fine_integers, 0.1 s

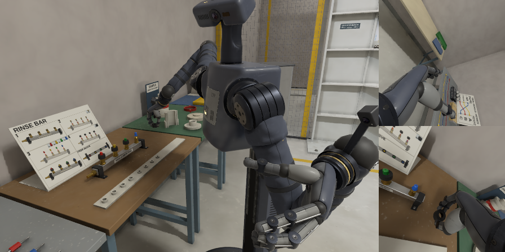R 268 -566 133, -1 0 -100, 67 -75 0, 24, tips 15 26 124, 24 64 125, 6 65 125, -10 41 57, -22 41 52. L 221 495 362, 95 -30 5, -29 -90 33, 96, tips 15 12 123, 21 -106 124, 4 -106 125, -13 -107 122, -28 -104 102. Base. Camera 385 766 575, -22 -92 -33, -97 25 -3
26787,-56620,13252,29352,11194,-116,2366,1489,2578,12388,2415,6393,12520,576,6496,12501,-983,4140,5667,-2158,4086,5185,22088,49514,36231,18977,385,18931,9600,1502,1196,12309,2112,-10564,12424,400,-10618,12530,-1257,-10691,12154,-2816,-10436,10223,0,0,0

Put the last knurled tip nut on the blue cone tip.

31933,-56039,13441,27470,15149,11,905,1722,4488,11872,2241,5358,12199,538,5549,12093,-1062,4207,5611,-2113,4059,5213,22119,49542,36214,18981,387,18927,9600,1501,1195,12310,2112,-10563,12425,400,-10616,12531,-1257,-10691,12154,-2816,-10435,10223,2,-2,3
